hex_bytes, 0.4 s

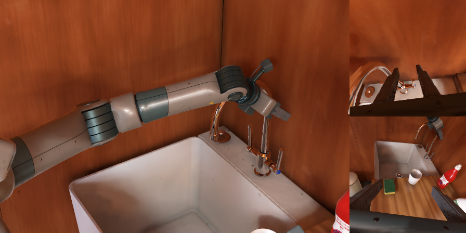R 185 820 740, -12 60 79, 97 -10 22, 128. L 276 873 1334, 57 64 51, 60 10 -79, 45. Camera 1122, 0 55 83, 100 1 0

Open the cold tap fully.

69D7CF9098008008000006B7827923800800800A59
